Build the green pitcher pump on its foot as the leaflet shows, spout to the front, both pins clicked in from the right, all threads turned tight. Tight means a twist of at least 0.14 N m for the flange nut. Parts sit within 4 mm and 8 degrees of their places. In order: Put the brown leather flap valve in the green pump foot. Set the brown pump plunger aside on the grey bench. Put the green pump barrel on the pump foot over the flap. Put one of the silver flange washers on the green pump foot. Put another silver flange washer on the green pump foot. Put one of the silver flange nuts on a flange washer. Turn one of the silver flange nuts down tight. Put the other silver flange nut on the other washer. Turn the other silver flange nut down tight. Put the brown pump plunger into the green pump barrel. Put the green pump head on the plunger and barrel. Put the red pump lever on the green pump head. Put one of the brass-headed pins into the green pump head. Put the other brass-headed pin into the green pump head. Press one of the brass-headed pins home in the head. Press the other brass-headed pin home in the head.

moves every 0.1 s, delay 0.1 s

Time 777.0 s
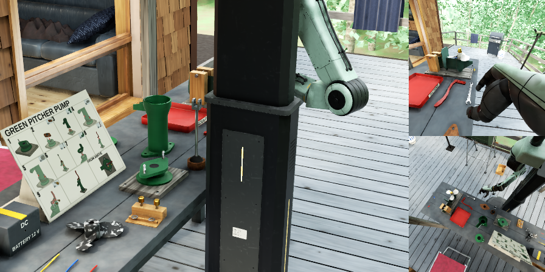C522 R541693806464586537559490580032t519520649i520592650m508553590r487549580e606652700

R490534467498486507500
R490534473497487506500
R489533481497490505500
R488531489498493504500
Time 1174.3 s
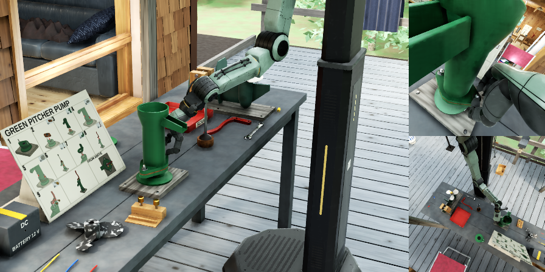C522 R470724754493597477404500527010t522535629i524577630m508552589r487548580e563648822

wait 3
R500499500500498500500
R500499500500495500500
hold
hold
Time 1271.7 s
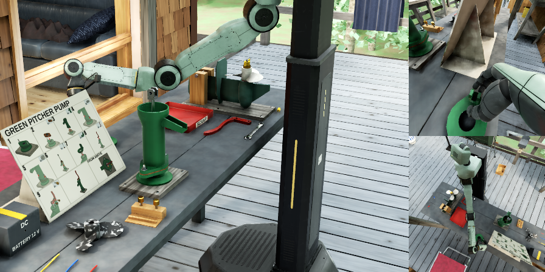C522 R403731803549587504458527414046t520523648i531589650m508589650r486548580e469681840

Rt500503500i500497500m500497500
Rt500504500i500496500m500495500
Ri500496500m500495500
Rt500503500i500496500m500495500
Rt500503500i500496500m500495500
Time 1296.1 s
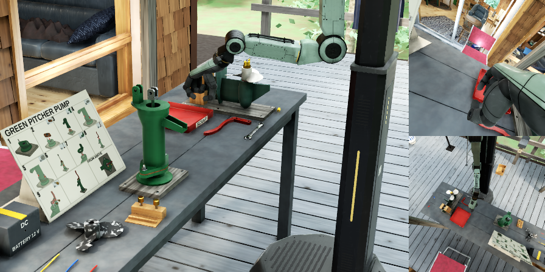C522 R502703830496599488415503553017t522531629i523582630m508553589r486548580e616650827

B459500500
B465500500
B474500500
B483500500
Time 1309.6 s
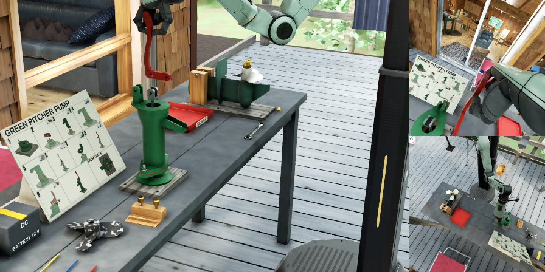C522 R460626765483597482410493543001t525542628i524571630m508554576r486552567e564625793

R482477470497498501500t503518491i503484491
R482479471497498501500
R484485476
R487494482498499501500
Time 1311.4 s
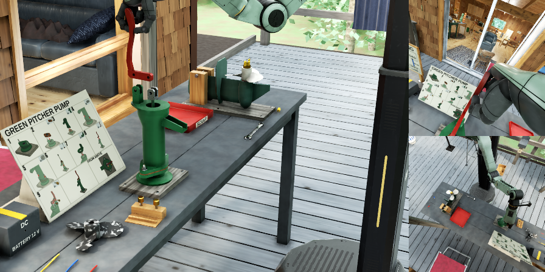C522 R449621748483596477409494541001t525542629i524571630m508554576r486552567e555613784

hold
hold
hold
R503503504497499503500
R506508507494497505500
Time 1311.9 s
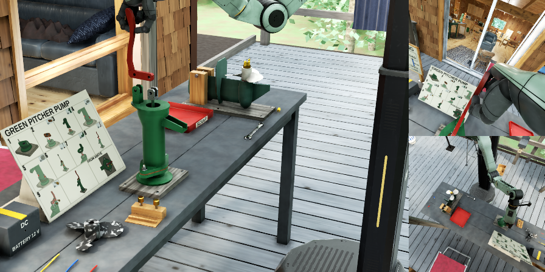C522 R450621748483596477409494541001t525542629i524571630m508554576r486552567e556613784

R509510510492496504500
R508508510492496504500
R506507508494497504500
R505505504495497503500
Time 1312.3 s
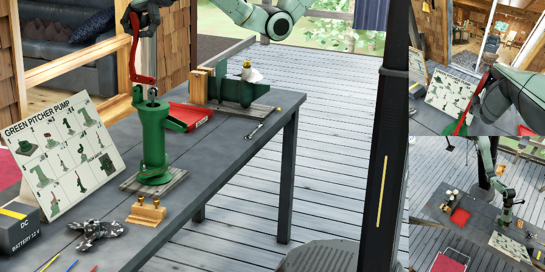C522 R452625751478592466408491537001t525542629i524571630m508554576r486552567e562622791

R503502502
hold
Rt502517491i504483490
hold
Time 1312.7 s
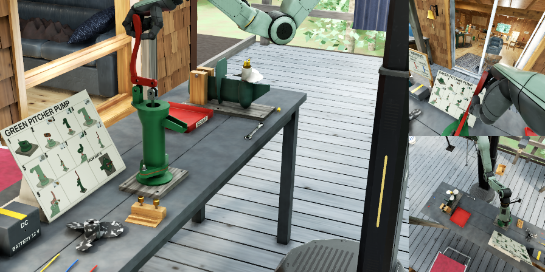C522 R453626752477589462407490535001t524542629i524571630m508554576r486552567e564625793

hold
hold
hold
hold
R501499501498501501500
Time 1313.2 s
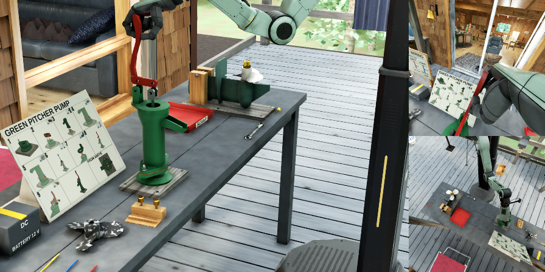C522 R453626752477589462407491535001t524542629i524571630m508554576r486552567e564625793

R501499501496501501500
R501499501496501501500
R501498501496501501500
hold
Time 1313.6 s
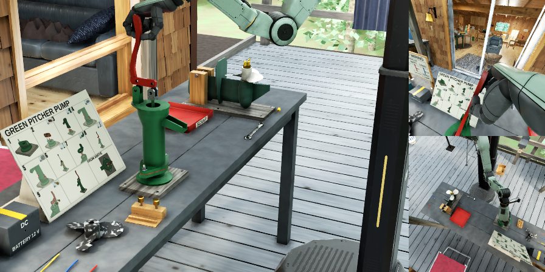C522 R453627752475587458407491537001t524542629i524571630m508554576r486552567e565626794

hold
hold
hold
hold
R500498501499500501500
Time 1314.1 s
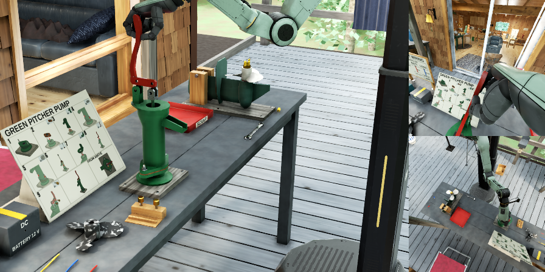C522 R453627752475587457408492537001t524542629i524571630m508554576r486552567e566627795

R500499501499501501500
R501499501499501500500t501517491
hold
hold
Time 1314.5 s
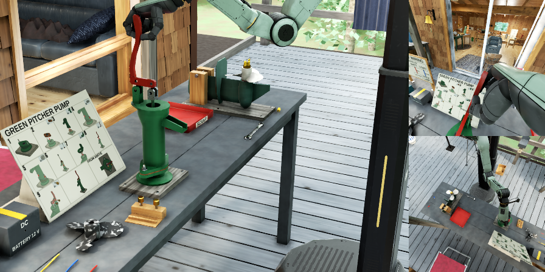C522 R453627752474586456408491538001t524542629i524571630m508554576r486552567e566627795

hold
hold
hold
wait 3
R500498499500502500500
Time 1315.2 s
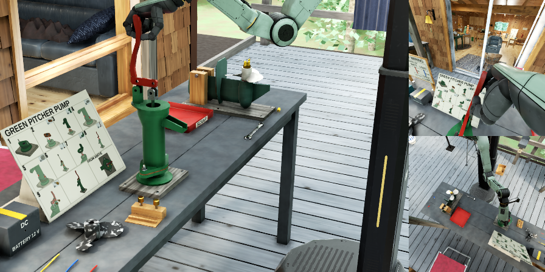C522 R453627752474586456408491538001t523542629i524572630m508554576r486552567e566627795

R500498498500505500500
R500498497500505500500
R501498497499504500500
R501498499499503500500
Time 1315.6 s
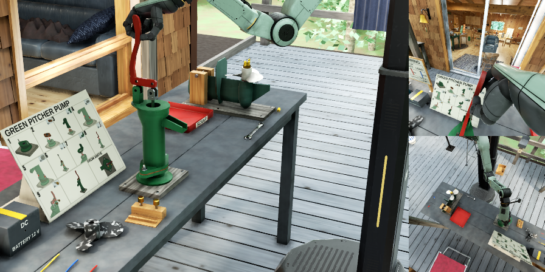C522 R453627751472586458410492543001t522542629i524572630m508554576r486552567e566627793

hold
R500498501
hold
hold
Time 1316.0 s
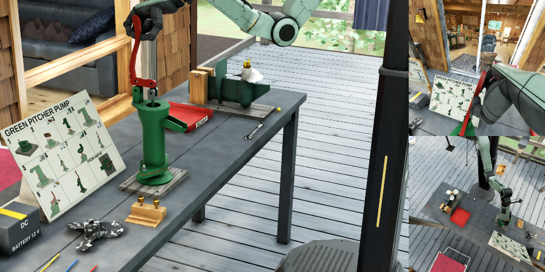C522 R453627751471586458411492545001t522542629i524572630m508554576r486552567e566626793

hold
hold
hold
R501499501500501500500
R502500501500503499500
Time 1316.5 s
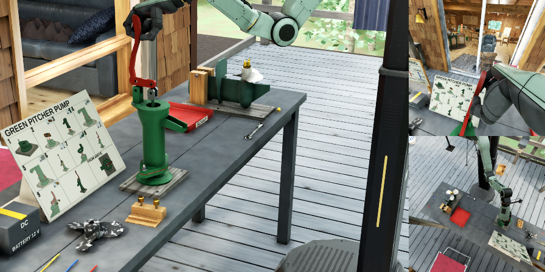C522 R452626751471586458411492545001t522542629i524572630m508554576r486552567e566626793

R503501501500503499500
R503499502
R502498503
R502499504
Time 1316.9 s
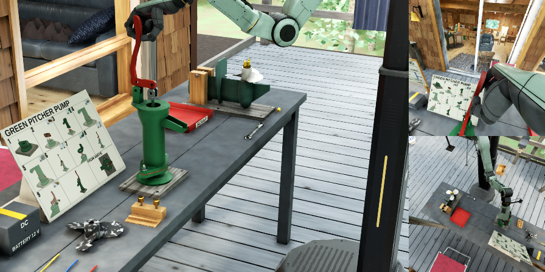C522 R453627752470586459413493548001t522542629i524572630m508554576r486552567e567627792

R502499503
hold
R501499499
R499499497502501499500
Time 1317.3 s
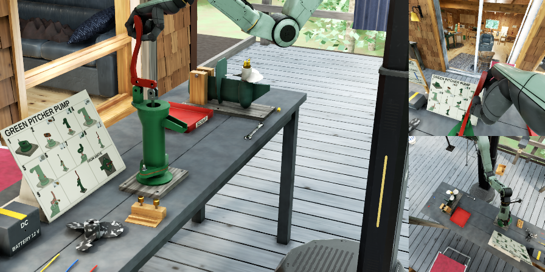C522 R453627752470586459413493548001t522542629i524572630m508554576r486552567e567627793

R498499496503501498500
R498500495504500498500
R498501495504500498500
R498500496503500498500
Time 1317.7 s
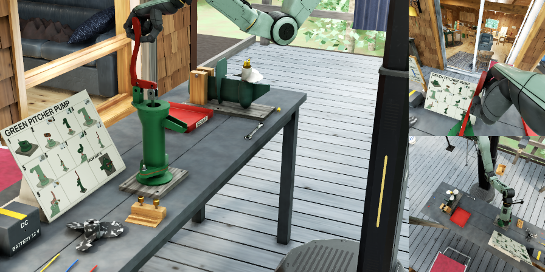C522 R453628750472589464413493548001t522542629i524572630m508554576r486552567e565625790

R498499496503500499500
R499500496503500499500i504482488
hold
hold
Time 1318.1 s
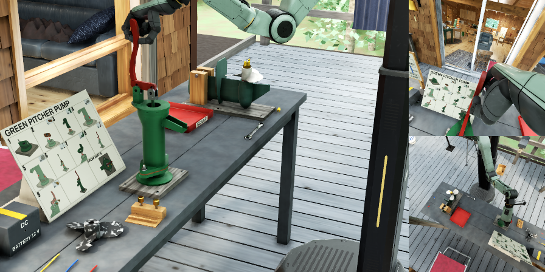C522 R452629749474591468413492548001t522542629i524572630m508554576r486552567e563623788

hold
hold
R500499500
R500501499
R500503498501500499500
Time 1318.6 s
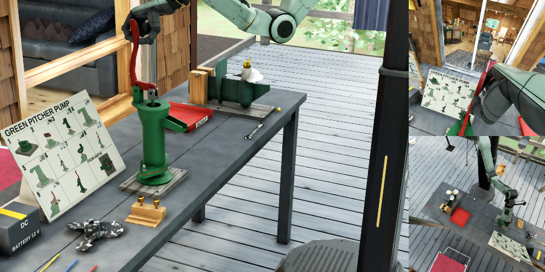C522 R452629749474591468413492548001t522542629i524572630m508554576r486552567e563622788

R499504498
R499503498501500500500
R500503499502500500500
R500502499
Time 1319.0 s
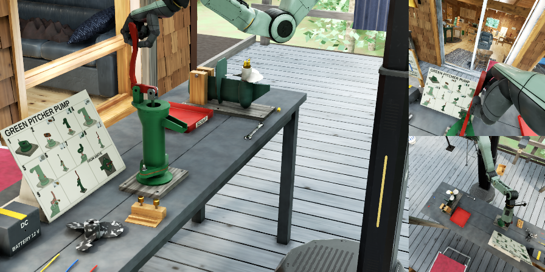C522 R451632748475592469413492548001t522542629i524572630m508554576r486552567e563622787

R500501499
R500500499500500499500
hold
hold
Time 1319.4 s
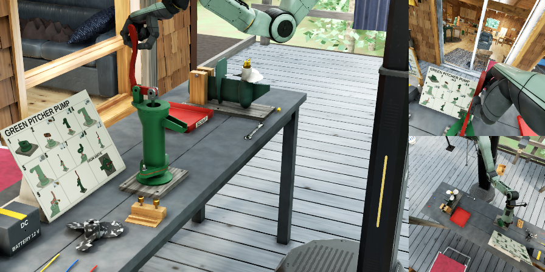C522 R451633747476593471413492548001t522542629i524572630m508554576r486552567e563622787

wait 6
R500500500t502514493i503485490
Rt501506497i501493496
Rt500499500i500500501
Ri500501500
hold
Rt500499500i500501499
Rt501498500i500502500
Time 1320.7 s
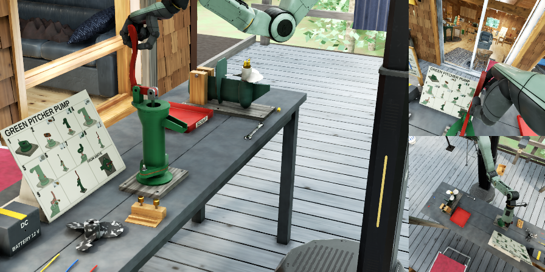C522 R451633747476593471412493548004t522540629i524574631m508554576r486552567e563621786

Rt500493502i499506500m500499503r500499502
Rt500490500i499509500m500499507r500499506
Rt500490501i499508500m500498509r500499507
Rm500499508r500499506
Rt500498499m500500506r500499506
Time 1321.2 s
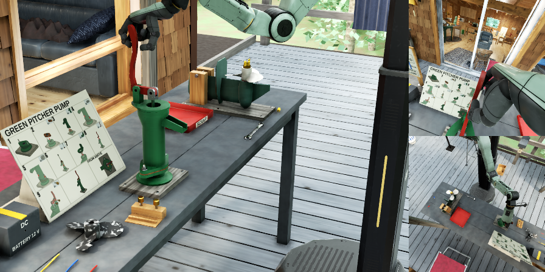C522 R451633747476593471412493548017t522531629i523582631m508552583r486550572e563621786

Rr500498505
Rt500500499m500501502
Rr500499502
Rm500500501
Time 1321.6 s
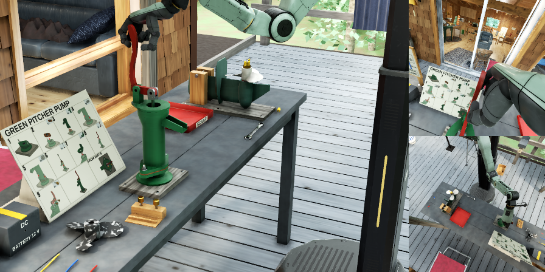C522 R451633747476593471412493548020t522529629i523584631m508553589r487548579e563621787

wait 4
R500501500
hold
hold
hold
R504498509
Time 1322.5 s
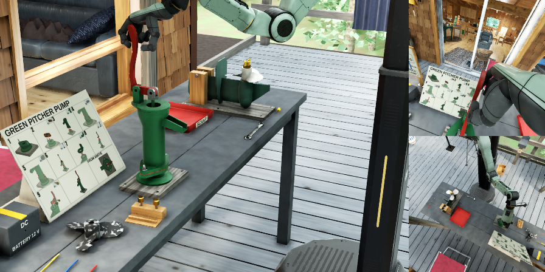C522 R451633747476593471412493548020t522529629i523584631m508552590r487548580e563621787

R508496517
R510495523
R512494525
R511494523
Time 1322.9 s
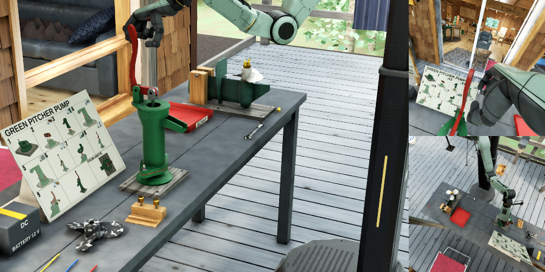C522 R454631755476592471413492548020t522529629i523584631m508552590r487548580e565624790

R509496520
R505498511
hold
hold
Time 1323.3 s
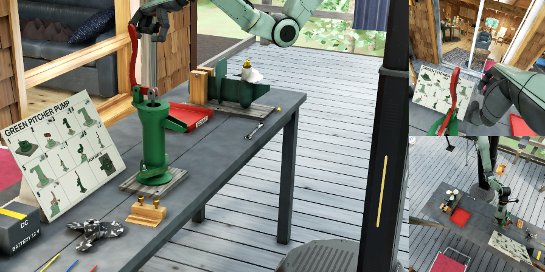C522 R457630762476592470412492548020t522529629i523584631m508552590r487548580e567628794

hold
hold
Rt500497504i499504506
Rt500487515i497517516
Rt501473520i497531518
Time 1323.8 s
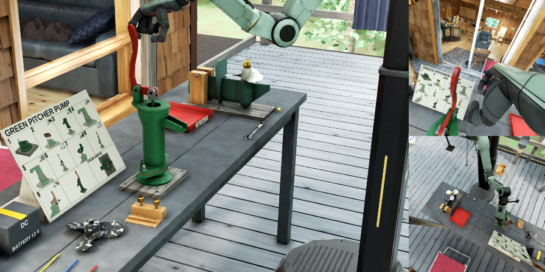C522 R457630762476593471412493548021t522528629i522585632m508552590r487548580e567627794

Rt499470515i499530511
Rt498472504i500522501
Rt497485498
Rt498492498
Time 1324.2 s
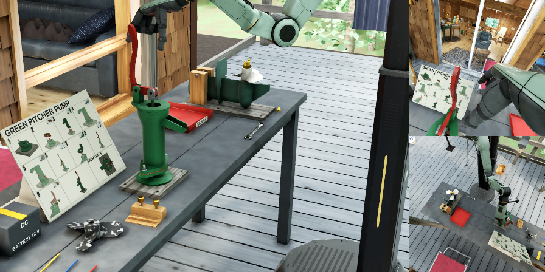C522 R457630762476593471412493548073t522495650i520621650m508552590r487548580e567627794

hold
hold
R500488498503496501500t500506501i500498500
R500475495506493501500t500510501i500495501
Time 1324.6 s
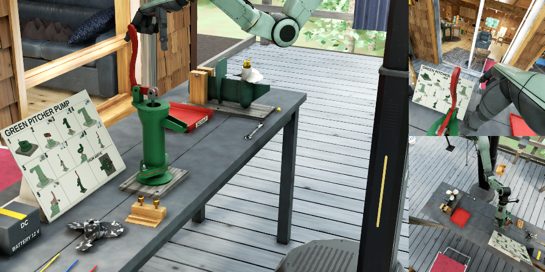C522 R457630762476593471412493548083t519487647i519625648m508552590r487548580e567627794

R500466492507490501500t500512501i500493501
R500462489509488501500t500511500i500491501
R500463487510487501500t500510500i500490501
R500467484511486501500t500510500i500490500
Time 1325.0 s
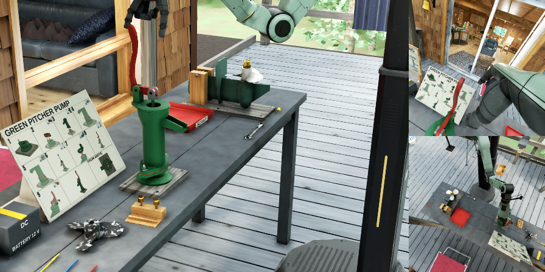C522 R457616759478595478407486533065t520500649i520616650m508552590r487548580e561622790

R501473482511486501500t500511500i500489500
R501479481510486501500t500511500i500489500
R501485479510486502500t500511500i500489500
R501489478510486503500t500510500i500489500
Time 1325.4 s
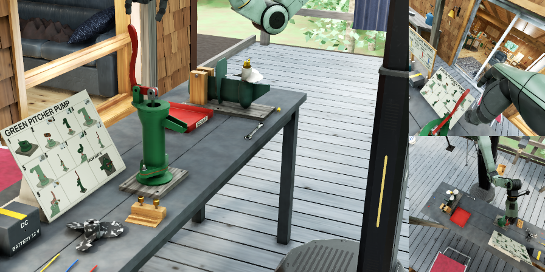C522 R458604751480597489402481509045t520513649i520603650m508552590r487548580e556614785

R502494477510486502500t500509500i500489500
R503498476510487502500t500509500i500489500
R503503475510487503500t500499500i500497500
R503507473510486503500t500507499i501491499m500500499r500500499
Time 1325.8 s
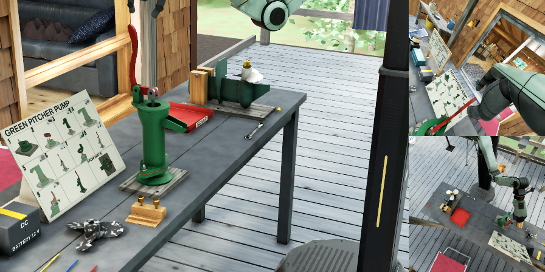C522 R459601741477597501404478485026t520525649i520589650m508552590r487548580e556610779

R504511472510486503500t500499500i500498500m500501500r500501500
R504514472510486503500t500503500i500496500m500500501
R504517472510486503500t500505499i500494499m500499500
R505520471510486503500t501519496i502482496m500500497r500500497
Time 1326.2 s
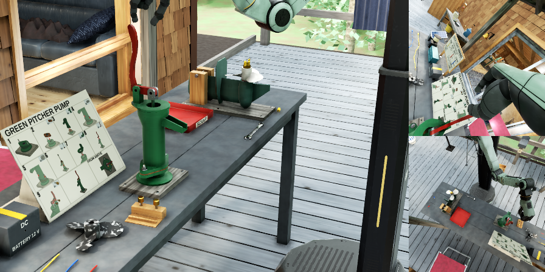C522 R460605729471595511411478461022t520527649i520584650m508553589r487549580e559611775

R506522470509486503500t500501500i499500500m500501500r500499500
R506524469509486503500i499506501m500501501
R506525469509485504500m500500502
R507525469509485504500
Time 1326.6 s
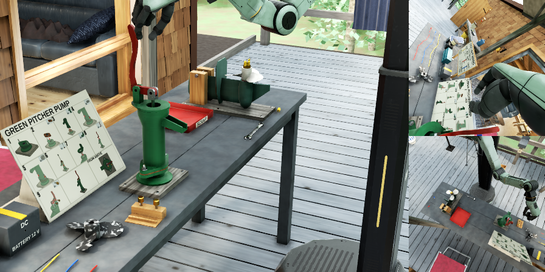C522 R462615716464591519422482440014t520533648i520579649m508553589r487548579e563612770

R507525469509486504500
R507525469509486504500
R508525469509485504500
R507522470508486504500
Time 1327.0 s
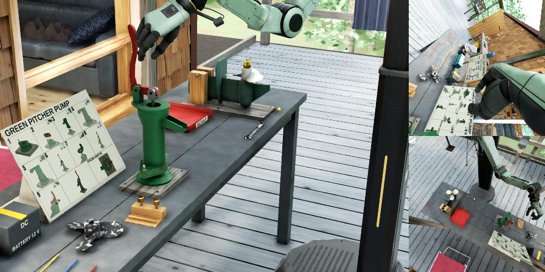C522 R465626702454586523439489422019t520530648i520582650m508553590r487548580e567613766

R506519471508487504500
R506516474507487504500
R505512478506488504500
R502507483505491503500
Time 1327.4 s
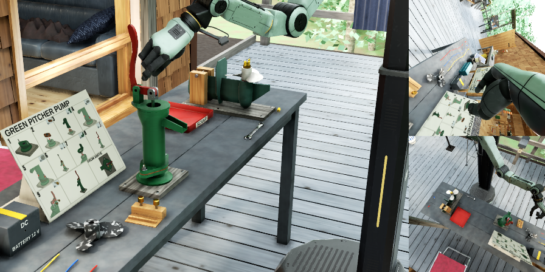C522 R468635689444579524457497410019t520530648i520582650m508553590r487548580e569611762

R501503490503495501500
hold
R500499501499499500500
R500499501
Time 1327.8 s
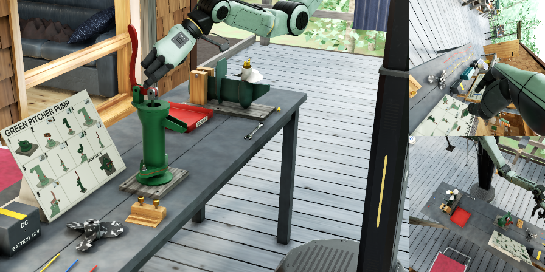C522 R468637684440576523465501406019t520530648i520582650m508553590r487548580e569610760

hold
hold
R500502500
R500505500e500506500
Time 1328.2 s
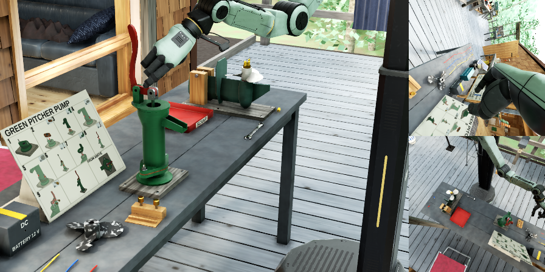C522 R468637684440577522466500406019t520530648i520582650m508553590r487548580e569610760

R500509501e500511500
R500512501e500514500
R500515500e500516500
R500519500e500519500
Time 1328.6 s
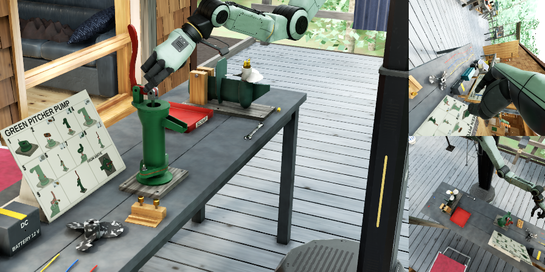C522 R468641684440577522466500406019t520530648i520582650m508553590r487548580e569614760

R500523500e501521500
R500526500e501522500
R500525500e501522500
R500523500e501522500
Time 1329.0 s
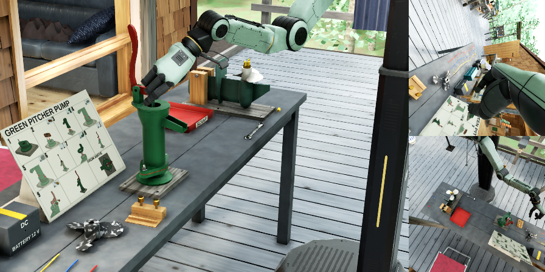C522 R468653684440577522466500406019t520530648i520582650m508553590r487548580e569626760

R500520501e501521500
R501519501e501520500
R500518500e500519500
R500519500e500520499
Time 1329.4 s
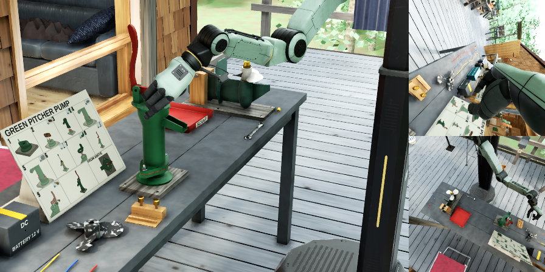C522 R468661685440577522466500406019t520530648i520582650m508553590r487548580e569633761

R500521500e500521500
R500520500e501521500
R500520500e500521500
R500521500e500521500
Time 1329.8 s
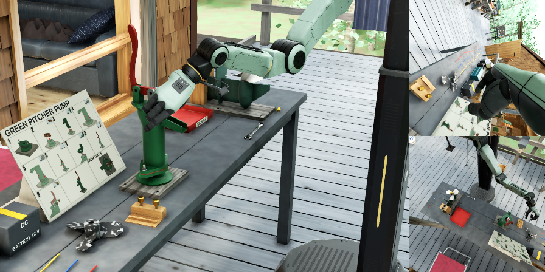C522 R468670684440577522466500406019t520530648i520582650m508553590r487548580e569642760

R500520501e501521500
R500520501e501521500
R500520500e501521500
R501521500e501521500
